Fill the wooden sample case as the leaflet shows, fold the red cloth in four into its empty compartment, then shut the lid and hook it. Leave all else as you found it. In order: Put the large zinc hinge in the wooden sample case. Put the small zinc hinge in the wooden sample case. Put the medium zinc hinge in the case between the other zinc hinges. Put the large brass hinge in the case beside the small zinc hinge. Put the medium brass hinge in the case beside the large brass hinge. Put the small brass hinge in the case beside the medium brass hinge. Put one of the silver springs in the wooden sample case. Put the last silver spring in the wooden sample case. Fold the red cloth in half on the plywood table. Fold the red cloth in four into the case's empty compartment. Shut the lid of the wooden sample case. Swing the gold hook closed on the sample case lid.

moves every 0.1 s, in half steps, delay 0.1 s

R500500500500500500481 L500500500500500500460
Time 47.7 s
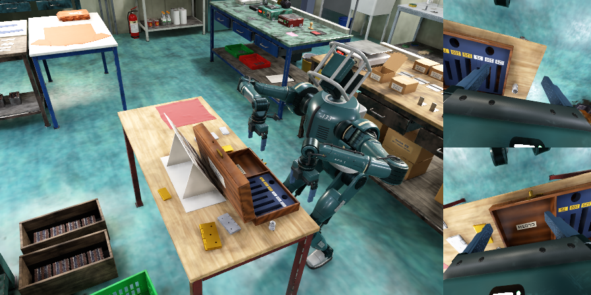C536 R553735582500600500542500409110e542692656 L590732494500600500542500409110e662688476

R491502509 L489498510503500501460
R477506522 L473496526508500503460
R455512541500498500500 L448492549515500508460
R435516560 L425488571523500511460
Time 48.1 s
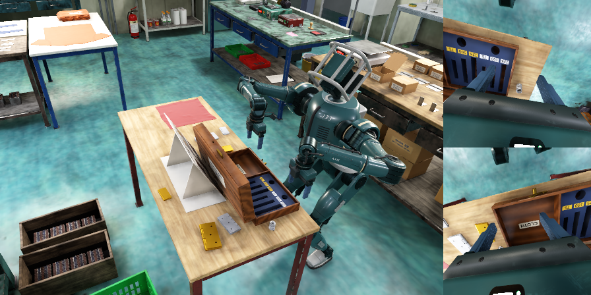C536 R548736586499600500543500410091e542693661 L584731500498600506542506410079e657688476

R423520572500498500500 L410484585526500512460e431484517
R418522579500498500500 L406484591528500513460
R414520581500498500500 L403482593529500515500
R414520581500498500500 L403482593529500515500
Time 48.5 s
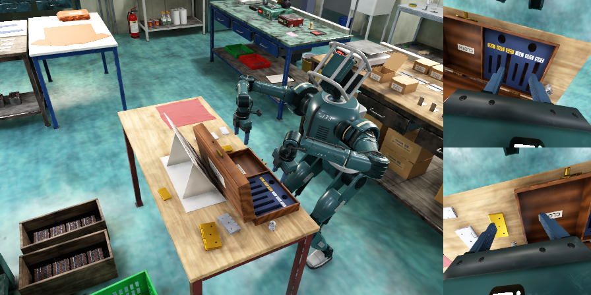C536 R530740603500600499544500410091e544698676 L564728519489596526541528413043e641686481

R414522581502496499500 L403482593529500515500e426504531
R414522581 L404482592529500515500e428506534
R416520580501498502500 L403480590529500515500e430512538
R416520580501498502500 L403480590529500515500e428518543
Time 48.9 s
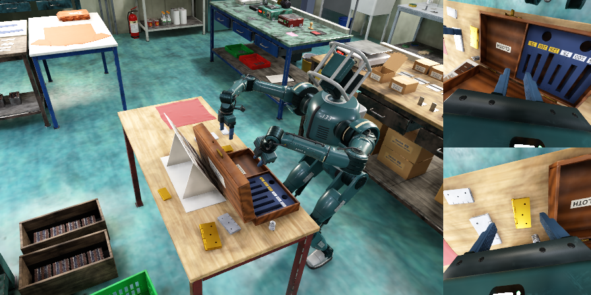C536 R512745620500600500546500411091e547701686 L544724539480587545537549421030e625687488

R417520577500498500500 L405480589529500515500e429522547
R420520574500498500500 L408480586527500516500e433526550
R434516560501498502500 L423484570522500514500e446522546
R454512544501498502500 L444488551516498510500e462514536
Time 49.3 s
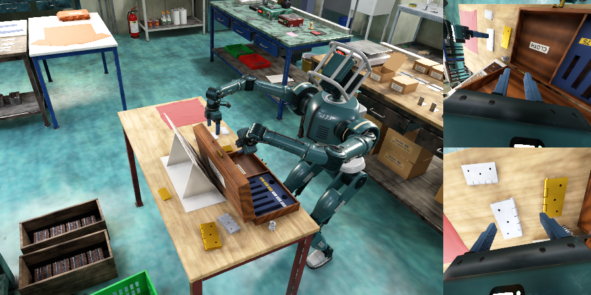C536 R495749636501600500548500412091e548703689 L525720557473574561531567432030e611692499

R475506523 L469492528510498506500e479508521
R490502507 L487498510
hold
hold
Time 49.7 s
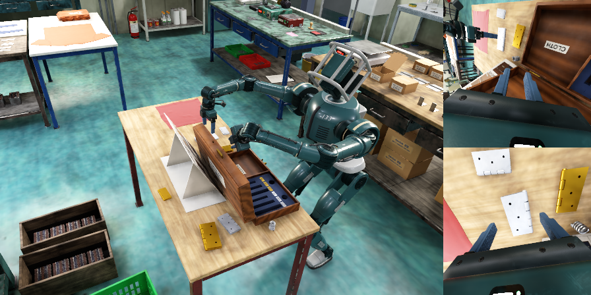C536 R492750639500600500548500412091e548704688 L521719561470571564530571436030e608693502

R500498500
hold
hold
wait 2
R502520499
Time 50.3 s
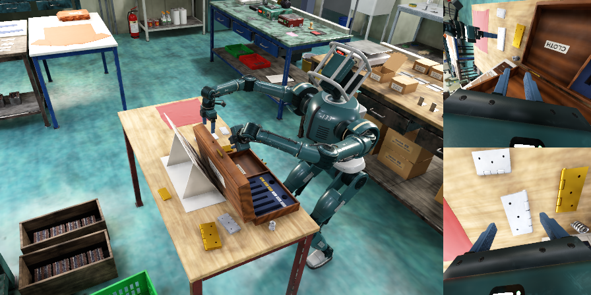C536 R492750639500600500548500412091e548704688 L521719561470571564530571436030e608693502

R504542498
R504560498
R504564498
R504558500e503514505
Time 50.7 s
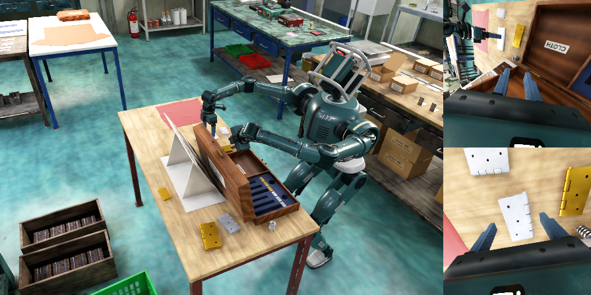C536 R493759638500600500548500412091e548708689 L521719561470571564530570436030e608693502

R503544501
R500524500
L500500500
hold
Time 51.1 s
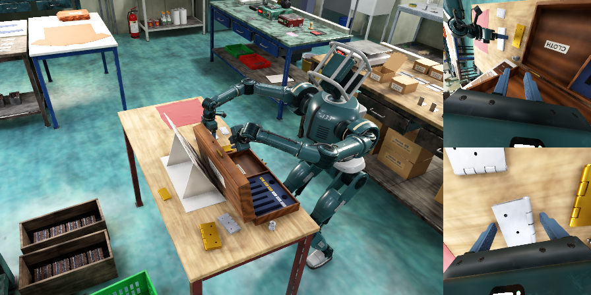C536 R493767638500600500548500412091e548709689 L521719561470571564530570436030e608693502

hold
R500500500500500500460
R500500500500500500460
R500500500500500500460
R500500500500500500460
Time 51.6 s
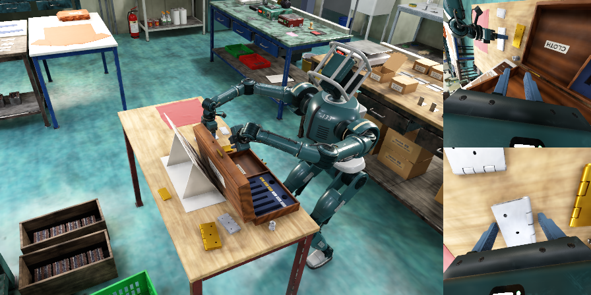C536 R493767638500600500548500412075e548709689 L521719561470571564530570436030e608693502

R500500500500500500460
R500500500500500500490
R500500500500500500490
R500500500500500500490
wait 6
R500502500
hold
hold
R500484500 L493502514500500500508
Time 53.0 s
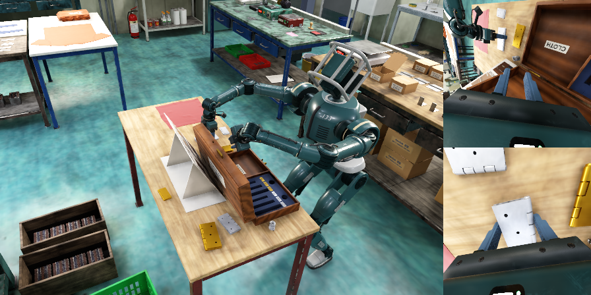C536 R493767638500600500548500412067e548709689 L521719561470571564530571436030e608693502

R501462497 L484506532
R504428489495500498500 L474508557
R512404474487500495500 L466510574
R527406445472502489500 L464510582
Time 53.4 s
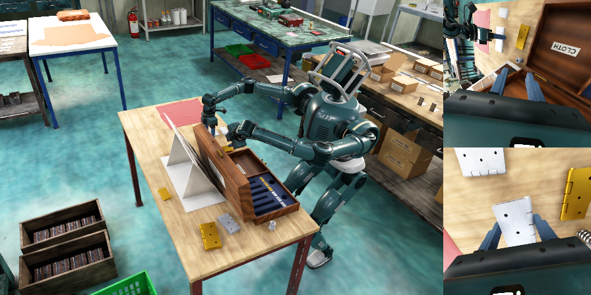C536 R494755636502600496548496412067e548705689 L516721571470571564530570436038e602694510

R542420416458504482500 L465512579e461502567
R552438395449506476500 L472508562e475500554
R557450387445506473500 L481506540e483500539
R558456388445506473500 L491502518e492500520
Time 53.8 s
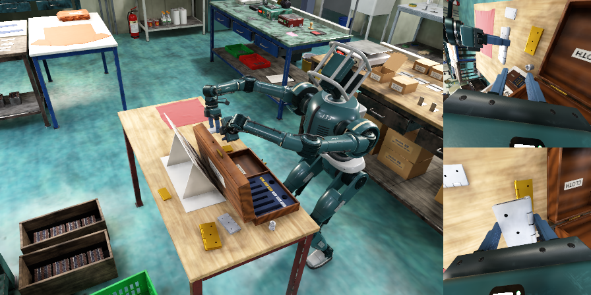C536 R505741616518591463541459419067e548706688 L510723585470571564530570435038e596694522

R555458396448504474500 Le498500505
R542464420459504480500
R528476447473504484500
R514486473485502492500
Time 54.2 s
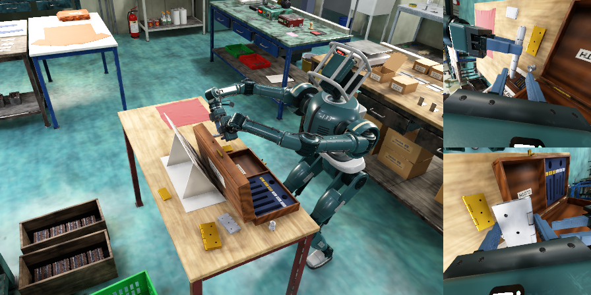C536 R514734598529573438530431434067e547710687 L509723586470571564530570436038e595694523

hold
R499496498
R500498500498500501500
R500498500
L501502502
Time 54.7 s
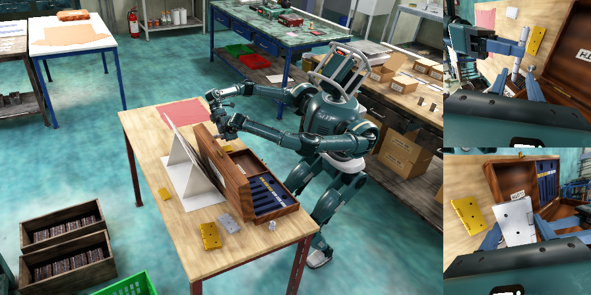C536 R514734597530571436529429436067e547711687 L509723586470571564530570436038e595694523

L498508510
L493518519
L490526525
L491528527
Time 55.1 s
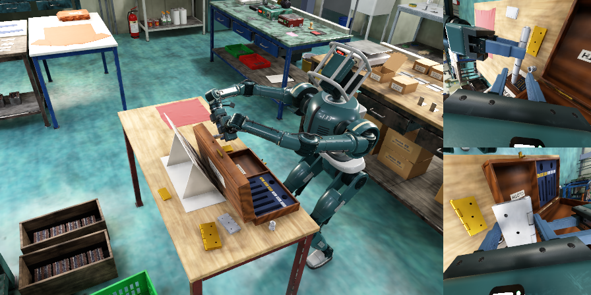C536 R514734597530571436529429436067e547711687 L508725588470571564530571436038e594696525

L491524524
L493520519500500500462
L496512511
hold
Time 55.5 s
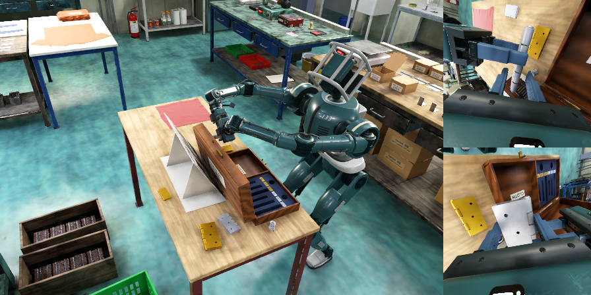C536 R514734597530571436529429436067e547711687 L507730593470571564530570436034e592698529

hold
hold
hold
R500498500500500500517
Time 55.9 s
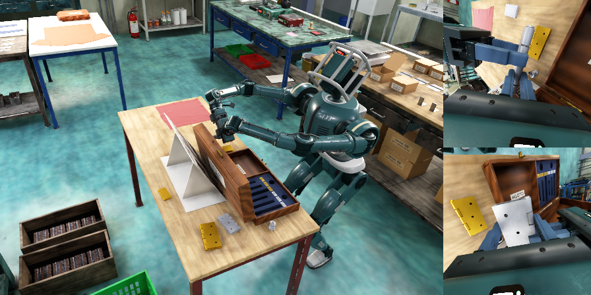C536 R514734597530571436529429436067e547711687 L507730593470571564530570436013e592698529

hold
hold
L501494502503500501500
R499500503 L502494499
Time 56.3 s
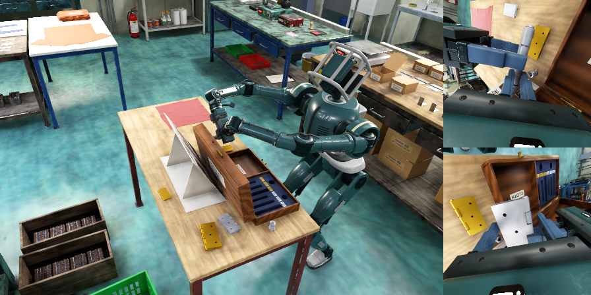C536 R514734597530571436529429436084e547711687 L507731593470571563530570435013e592698529

R495488513e503490507 L506496488499500498500
R490474529502502499500e506484513 L514496473496500497500
R487472548511512495500e508480521 L532496442488500494500
R491482564523522487481e515480526 L547498413482500491500
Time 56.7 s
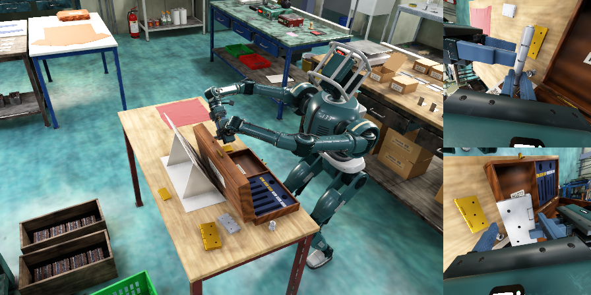C536 R513730602529571436528430434084e548708689 L509731589471573562530568433013e594696524

R499504576537540480500e519478535 L559498392480500490500e541468423
R506526582548554475500 L565500385479500488500e547464427
R510538582551562476500 L567500380476500487500
R511540583550566480500 L568498377476500487500
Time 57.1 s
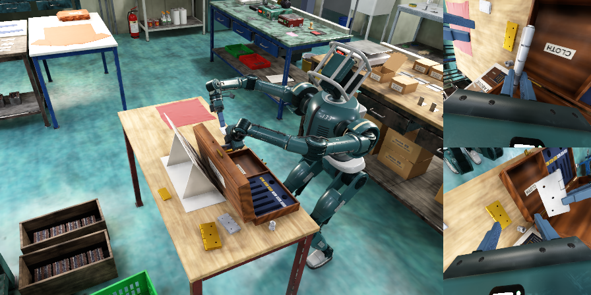C536 R512733618523584450493451413065e553704697 L521731566477584548535554423013e604690508

R511538583548570484500 L566498378476500487500
R510536582545570487500 L567500380476500487500e554474450
R508538582545572492500 L567500380474500488500e554476454
R508536582543574497500 L568498377474500488500e555478458
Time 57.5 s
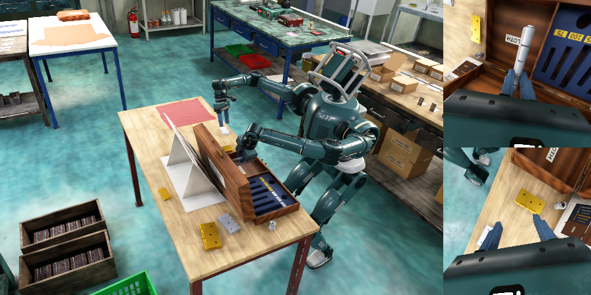C536 R514741636512595473444484419065e559703705 L535732540485594532539535415013e616685496

R511534579538572502500 L568498377475500485500e553484463
R508532574534566506500 L568496377475500485500e553488466
R506522555525550506500 L566498378474500488500e552490469
R503512534515534504500 L564504383476500487500e547494473
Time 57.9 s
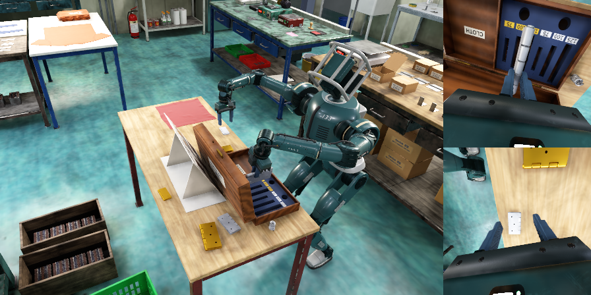C536 R516748652502600496411500454065e564704711 L549732514493599514541515410013e627682489

R501506517508518503500 L553524406480500490500e538502477
L538544435486500493500
R501500502 L519550466493500494500
L507544486
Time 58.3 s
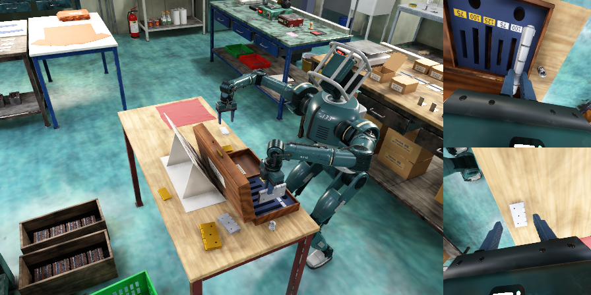C536 R516749655500600500406500465065e565704711 L558738497498600501542502409013e633683485

R500500500 L501526497499500498500
hold
hold
hold
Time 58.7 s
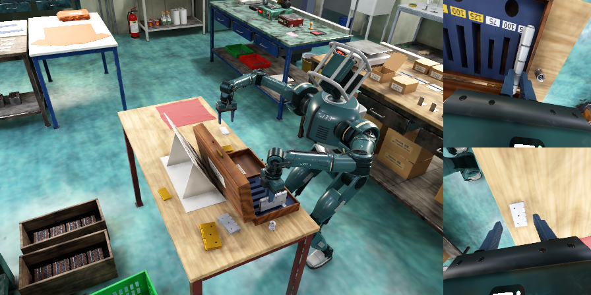C536 R516749655500600500406500465065e565704712 L559744495500600500542500409013e633686484

hold
hold
L501492502
hold
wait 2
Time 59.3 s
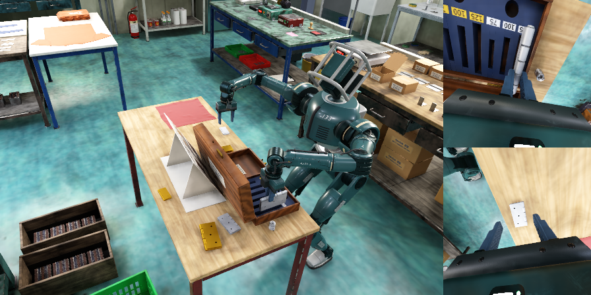C536 R516749655500600500406500465065e565704711 L559744495500600500542500409013e634686484

R498522501 L489502496
R496546502500502500500 L479506492
R496562502 L480514494
R496564502498502501500 L488518499
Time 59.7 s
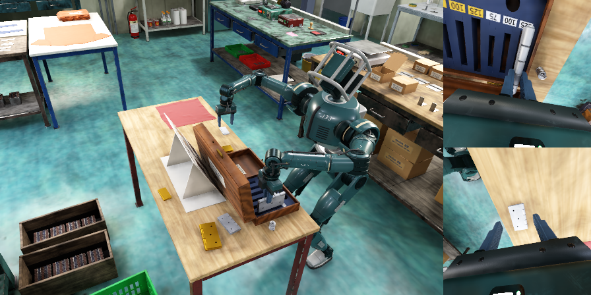C536 R516757655500600500406500466065e565706712 L555746494500600500542500409013e631687485

R500556500498502501500 L497522499
R501544502 L500522500
R500524500 L500522500e498502501
R500508500 L501520502
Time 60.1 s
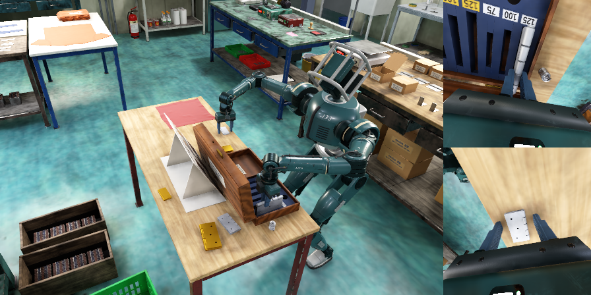C536 R516767655500600500406500466065e565708712 L555751494500600500542500409013e630689485

L501510502
hold
hold
R500500500500500500460
R501500502500500500460
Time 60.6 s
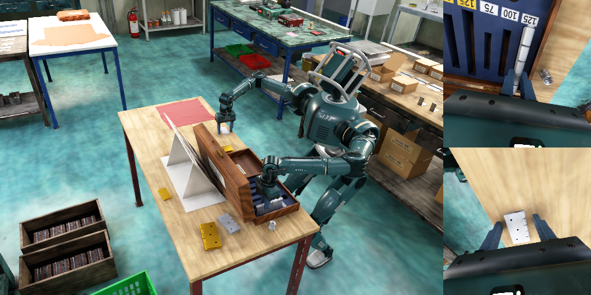C536 R516767655500600500406500466064e565708712 L555753494499600500542500409013e630690485

R501500502500500500460
R500500500500500500460
R500500500500500500460
R500500500500500500490
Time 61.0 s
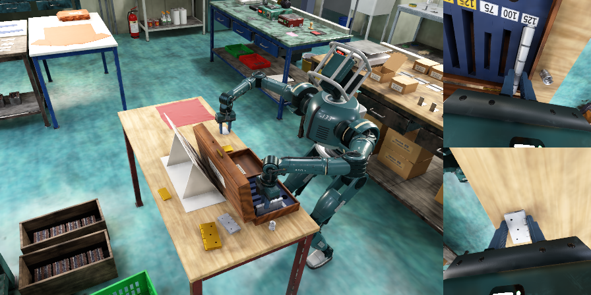C536 R516767655500600500406500466040e565708712 L555753494499600500542500409013e630690485

R500500500500500500490
R500500500500500500490
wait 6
L500500500
hold
hold
R500480500 L500492500500500500510
R499458498 L500478500500500500509
R499426489497492499500 L501452502502500499500
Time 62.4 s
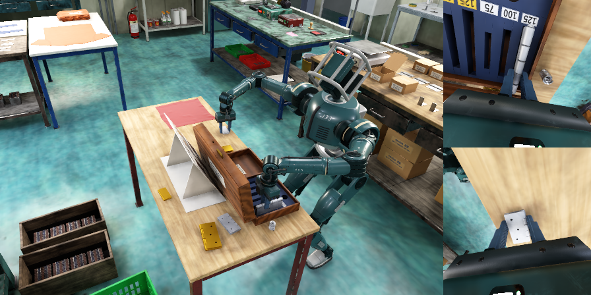C536 R516763655500600500406500466040e565707712 L555751494499600500542500409022e630689485

R499408474492478497500e490474487 L496436511504500498510
R496418444480456494500 L479434543511500504500
R497440419468434493500 L460442583517500507500
R496460407461422497500 L447462607522500509500e463488529
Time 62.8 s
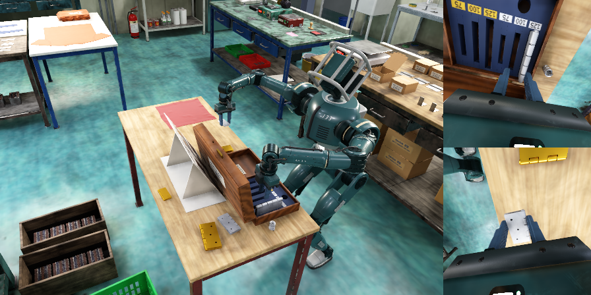C536 R515746644506599487421496439040e561703708 L551738503497600507542508410032e627685488

R496470402458422500500 L442478621526500512500e457494531
R495474401454422506500 L439484624527500514500
R496474402452424512500 L439484624527500514500
R496474404450428517500 L440484626528500513500
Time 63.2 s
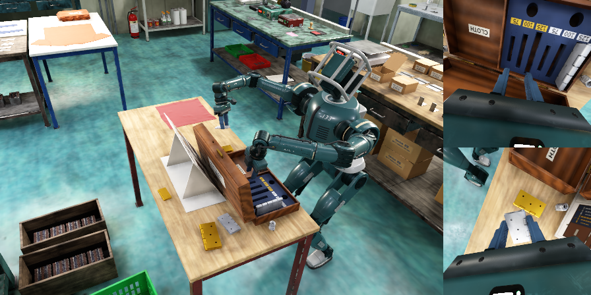C536 R514740623518591462467469411040e554704699 L538733530488596525540528413032e617685495

R496474404448430520500 L439484624528500513500e453514540
R495474410448436525500 L440486621527500514500e453512545
R496474418450444526500 L441484623527500514500e453512549
R497482437464458522500 L441484623528500513500e454518553
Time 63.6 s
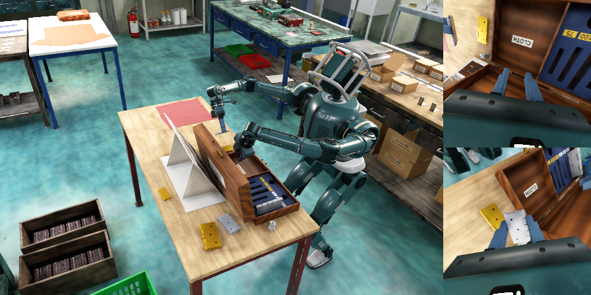C536 R514735604527576441516436425040e549708690 L526730556480588544537548420032e607688505

R498488459475472517500 L440482621528500513500e453520560
R499494480486488509500 L441484619526498512500
L445482613524498513500
R500498500 L457488587519500511500
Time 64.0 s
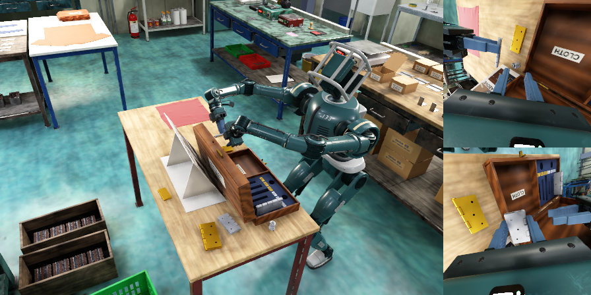C536 R513733598529571436530429436040e547710687 L514726582473575560532566432032e597693519

R498498501500500500500 L471492556512500507500
L484496527
L495498509504500503500
hold
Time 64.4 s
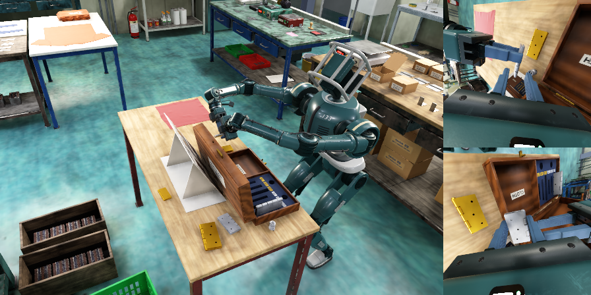C536 R513733598529571436530429436040e547710687 L510725590471571564530571436032e594695524

R502500499
hold
hold
L500502500
hold
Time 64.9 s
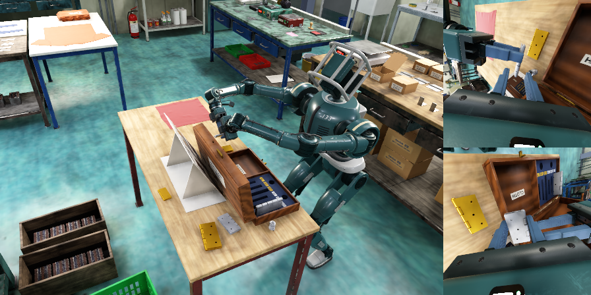C536 R513733598529571436530429436040e547710687 L510725590470570565529571436032e594696524

L500502500
hold
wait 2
L494512512
L489526523
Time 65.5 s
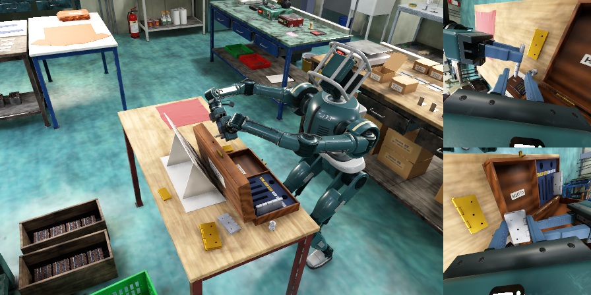C536 R513733598529571436530429436040e547710687 L510725590470570564529571436032e594696525

L487532528
L488528526500500500467
L493518514
L498506505
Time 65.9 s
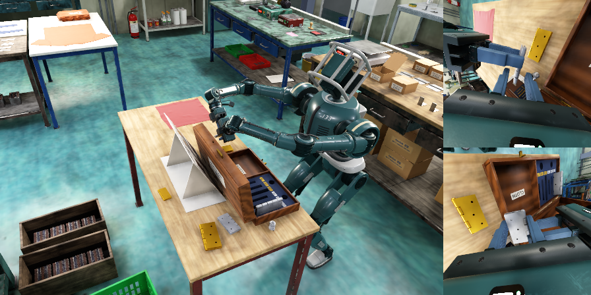C536 R513733598529571436530429436040e547710687 L507732596471570565529571436025e592700530

hold
hold
hold
R500500500500500500517
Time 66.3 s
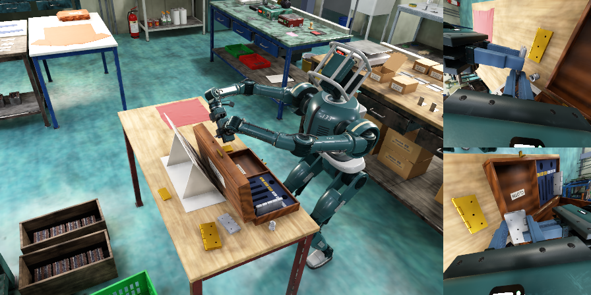C536 R513733598529571436530429436040e547710687 L507732596470570565529571436008e592700530

hold
hold
hold
R499498503 L501498497
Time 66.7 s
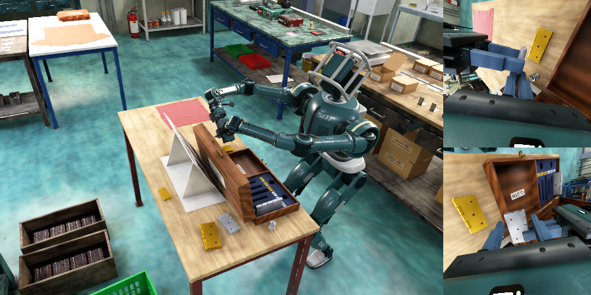C536 R513733598529571436530429436057e547710687 L507732596470570564529571436008e592700530

R493486514 L506500488497500499500e503486492
R489470523501502497519 L514500473494498496500e508482479
R492456521509514491500 L531502445486500493500e517478456
R500450509520530482500 L546506416480500490500e528472438
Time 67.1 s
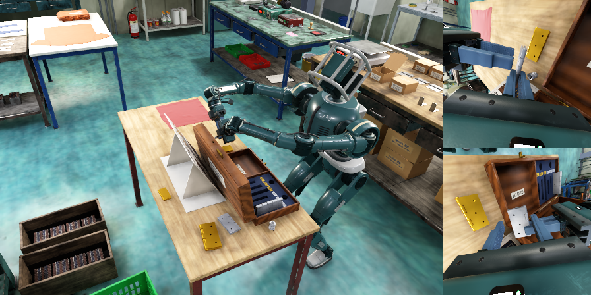C536 R512730601530571436529429435060e548709688 L508732593471572563530569434008e593697528

R515454484529548473500 L558506395474500488500e534464433
R526462461535560466500 L563508386471500485500
R530466452538568464500 L567508380471500485500
R531468450536572465500e493448466 L567508380471502485500e546470443
